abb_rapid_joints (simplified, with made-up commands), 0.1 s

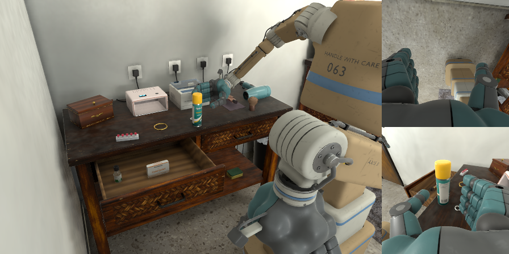R joints -48 63 81 15 58 128, 254 -588 266, 93 34 -17, 34 -94 0, 84, tips 0 -56 181, 43 53 184, 14 53 184, -14 53 184, -43 53 184. L joints 55 16 63 18 -115 99, 654 241 333, 0 0 -100, 0 -100 0, 156, tips 0 97 180, 43 -93 183, 14 -93 183, -14 -93 183, -43 -93 183. Torso joints 528. Camera 935 413 783, -45 -75 -48, -86 51 0
T_ROB_R: MoveAbsJ [-48.3,62.6,80.5,14.5,58.3,127.5], v10, fine, tool0;
T_ROB_R: g_MoveTo 83.6;
T_ROB_R: Set_thumb [0.0,-56.2,180.6];
T_ROB_R: Set_index [42.7,53.2,183.6];
T_ROB_R: Set_middle [14.2,53.2,183.6];
T_ROB_R: Set_ring [-14.2,53.2,183.6];
T_ROB_R: Set_little [-42.7,53.2,183.6];
T_ROB_L: MoveAbsJ [54.5,15.8,63.2,18.2,-115.3,99.5], v10, fine, tool0;
T_ROB_L: g_MoveTo 156.4;
T_ROB_L: Set_thumb [0.0,96.6,180.2];
T_ROB_L: Set_index [42.7,-93.4,183.4];
T_ROB_L: Set_middle [14.2,-93.4,183.4];
T_ROB_L: Set_ring [-14.2,-93.4,183.4];
T_ROB_L: Set_little [-42.7,-93.4,183.4];
Set_torso [528.5];

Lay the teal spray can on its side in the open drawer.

T_ROB_R: MoveAbsJ [-46.2,60.7,81.3,12.8,55.9,128.2], v100, fine, tool0;
T_ROB_R: g_MoveTo 84.3;
T_ROB_R: Set_thumb [0.0,-56.4,180.7];
T_ROB_R: Set_index [42.7,53.4,183.6];
T_ROB_R: Set_middle [14.2,53.4,183.6];
T_ROB_R: Set_ring [-14.2,53.4,183.6];
T_ROB_R: Set_little [-42.7,53.4,183.6];
